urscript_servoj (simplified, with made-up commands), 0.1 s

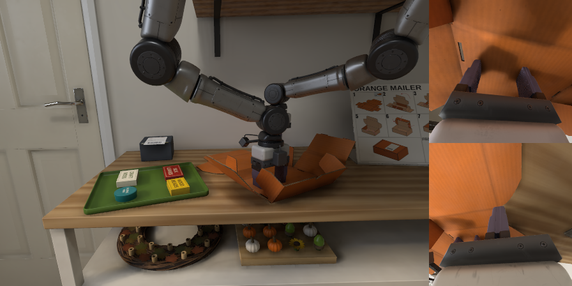R joints 30 1 -59 59 27 -76 21, 461 16 72, 1 1 -100, 47 -88 0, 0. L joints 27 25 -95 91 28 -66 111, 248 85 15, 0 0 -100, 47 -88 0, 69. Torso joints 682. Base. Camera -381 241 288, 97 0 -25, -1 -100 -3
right: servoj([0.5314, 0.0093, -1.0316, 1.0327, 0.4653, -1.3328, 0.3616])
right: rq_move(255)
left: servoj([0.4747, 0.4400, -1.6573, 1.5810, 0.4826, -1.1488, 1.9322])
left: rq_move(67)
set_torso([0.682])
set_base([0.000, 0.000, 0.0000])

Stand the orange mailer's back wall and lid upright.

right: servoj([0.5293, -0.0097, -1.0355, 0.9619, 0.4587, -1.2907, 0.3455])
left: servoj([0.4660, 0.4247, -1.6602, 1.5349, 0.4788, -1.1194, 1.9229])
left: rq_move(66)
set_torso([0.681])
